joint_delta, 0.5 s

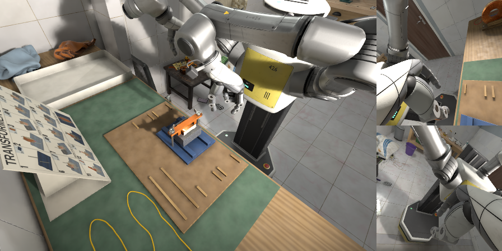R joints 137 84 -125 110 -27 102 59, 364 -275 244, 0 0 -100, -94 35 0, 14, tips 15 30 134, 16 74 135, 7 47 80, -11 44 71. L joints 122 41 -83 101 147 -115 -142, 468 66 215, 1 0 -100, 66 -75 1, 28, tips 14 -20 134, 16 -81 135, 7 -47 80, -11 -43 72. Torso joints 562. Base. Camera 844 303 602, -46 -49 -74, -75 66 3

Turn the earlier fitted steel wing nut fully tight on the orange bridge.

done
